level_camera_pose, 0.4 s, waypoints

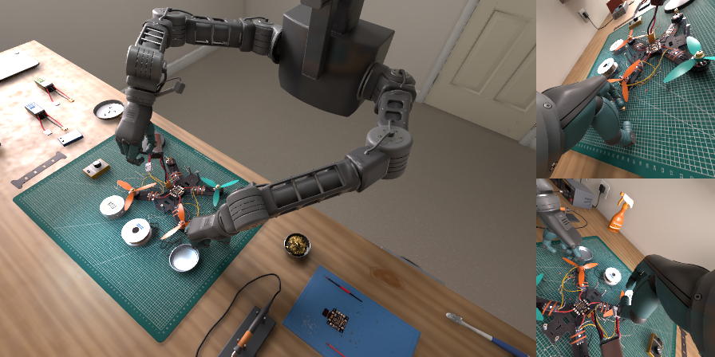R -282 570 507, -2 100 -8, -28 -9 -96, 8, tips 17 31 106, 18 64 108, 7 44 74, -10 40 66. L -116 708 352, 2 100 0, 100 -2 -9, 19, tips 16 -23 106, 17 -70 107, 7 -43 74, -10 -41 66. Base. Camera 1596, 4 78 62, 100 -5 0
R430643377498600492472491404008t500500500i500500500m500500500r500500500 L471677338502600500600498491019t500500500i500500500m500500500r500500500 B500500500

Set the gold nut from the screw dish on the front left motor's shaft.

L468678338502600501600498491019i500499501
